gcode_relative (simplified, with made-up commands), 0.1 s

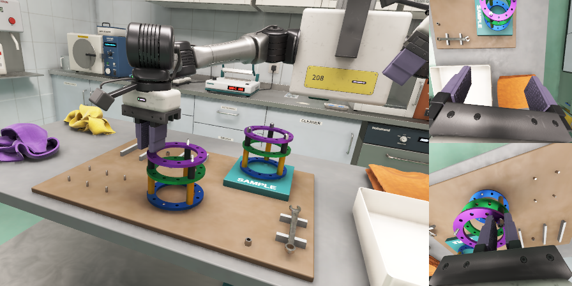R 637 -351 133, 0 0 -100, -9 -100 0, 16. L 435 64 295, -7 -45 -89, -98 19 -1, 94. Camera 1055 -87 317, -89 -29 -34, -34 94 8

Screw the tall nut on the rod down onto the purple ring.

T1 G91 G1 X0.0 Y0.0 Z0.0 A0.0 B0.0 C0.0 S13.2
